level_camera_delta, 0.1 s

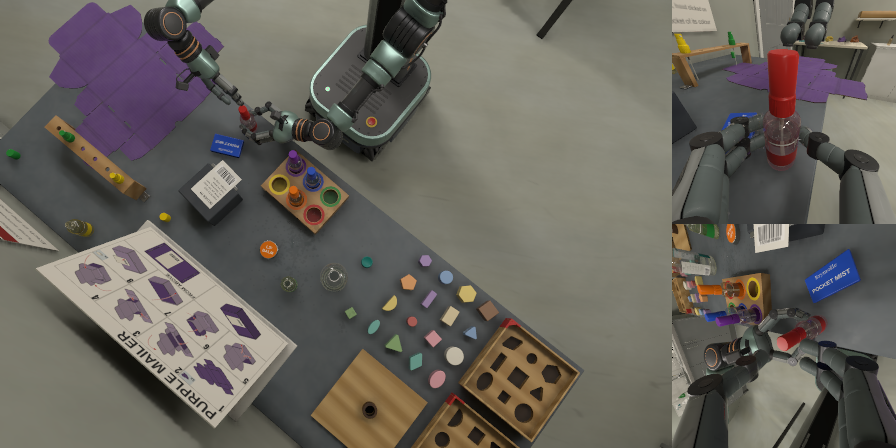R -257 1141 519, 49 79 -38, -62 62 49, 34, tips 0 -26 145, 12 25 146, -12 25 147. L -231 1245 502, -90 32 29, 32 3 95, 31, tips 0 22 143, 12 -26 147, -12 -26 147. Base. Camera 1303, 0 99 17, 100 0 0

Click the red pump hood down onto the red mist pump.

R500500500500500500499t500500500i500500500m500500500 L500505499500500500485t500473488i500526490m500526490 B500500500
